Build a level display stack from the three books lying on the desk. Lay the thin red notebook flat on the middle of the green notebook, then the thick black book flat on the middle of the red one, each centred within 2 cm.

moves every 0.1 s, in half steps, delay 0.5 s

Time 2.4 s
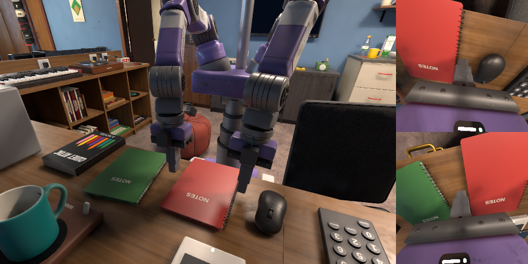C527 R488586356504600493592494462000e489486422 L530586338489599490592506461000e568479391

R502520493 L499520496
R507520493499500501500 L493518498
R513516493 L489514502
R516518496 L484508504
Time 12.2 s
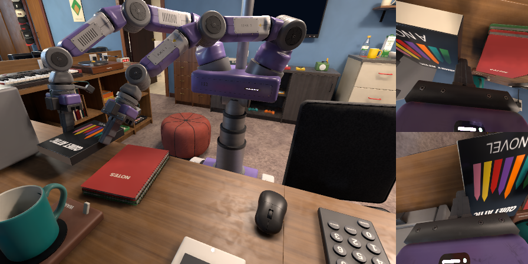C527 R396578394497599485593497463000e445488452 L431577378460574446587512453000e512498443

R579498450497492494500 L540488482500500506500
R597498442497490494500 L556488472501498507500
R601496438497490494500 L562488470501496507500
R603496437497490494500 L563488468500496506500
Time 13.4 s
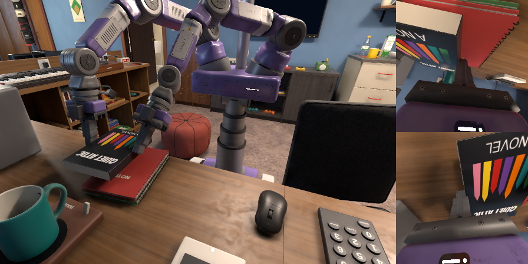C527 R429577372499599484597497474000e458482439 L465577361467573441592513464000e514482441

R524512491 L478508509
hold
hold
L478500509
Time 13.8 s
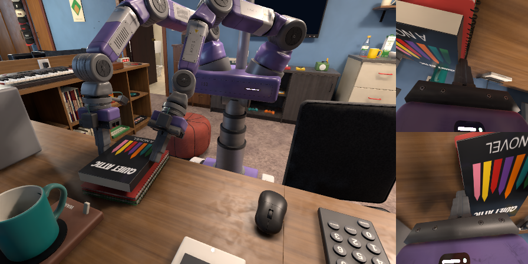C527 R438581366500599484597497477000e463484435 L475580356469574440594512467000e515483440

R521500494 L480500508
R514500495 L490500507
R503498497499498496500 L503498503
R494490500 L511490500
R489480502500500497540 L516478496500502503540
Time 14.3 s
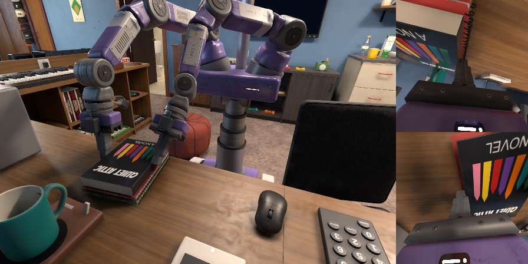C527 R438583366500599484597496477000e463486434 L475581356469573440594513467000e515484440

R489456505499500499540 L514458500500502500540
R494434508499500499540 L511436506500502500540
R498420518500500500540 L518422516501500501540
R499418531500500500540 L526418525500500500540
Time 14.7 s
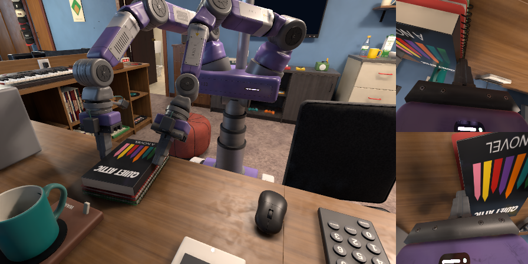C527 R438583366501599484597495478000e463486435 L476581356467573440593514465000e515484440

R496416539500500500540 L532416531500500500540
R496420542501500499540 L531420534500500500540
R496436534501500499529 L527436526500500500533
R498456524 L519456518
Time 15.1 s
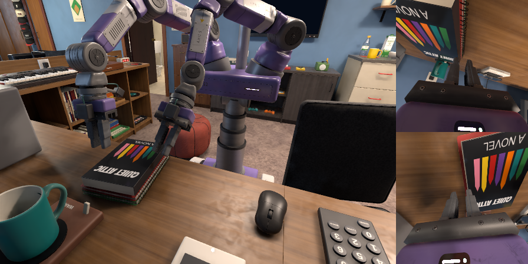C527 R436569368502599483597494478036e461476438 L480568358465573441592515464032e519470440

R498480513 L510478507
R500494503
hold
hold
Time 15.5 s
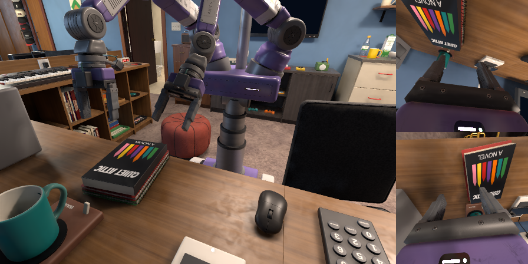C527 R435554375502599483597494478087e461463445 L486552364465572441592515464082e524457446

hold
hold
L499500501
hold
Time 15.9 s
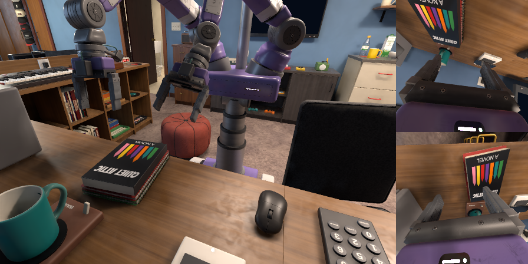C527 R435550378503599484597494478094e461458449 L488548365465573441592515464094e527451448

hold
hold
hold
hold
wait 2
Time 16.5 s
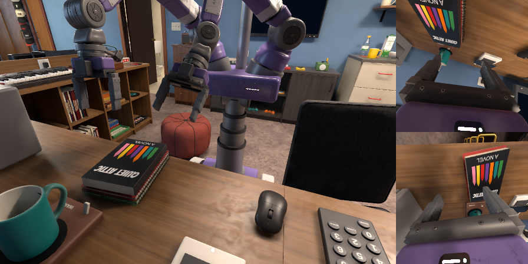C527 R435550378503599484597494478094e461459449 L487548365465573441592515464094e527451448

hold
hold
hold
hold
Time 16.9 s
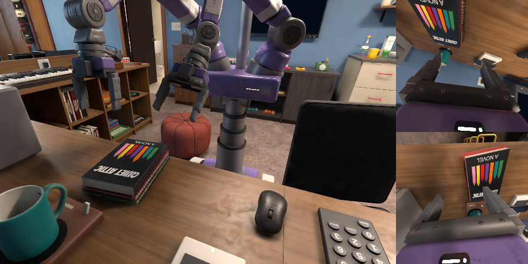C527 R435550378503599484597494478094e461459449 L488548365465573441592515464094e527451448

hold
hold
hold
hold
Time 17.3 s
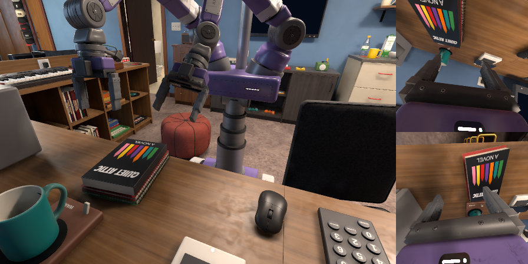C527 R435550378503599484597494478094e461459449 L488548365465573441592515464094e527451448

done
